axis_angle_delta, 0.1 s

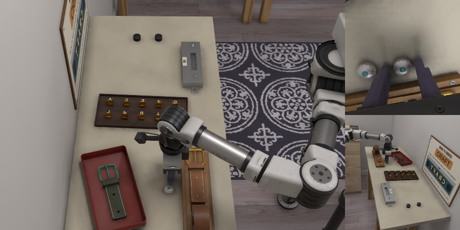R 690 168 798, 0 -1 -100, -2 -100 1, 36. Camera 757 931 1990, -5 -63 -78, -100 5 3

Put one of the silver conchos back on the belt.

position: 0.0 0.0 -0.3
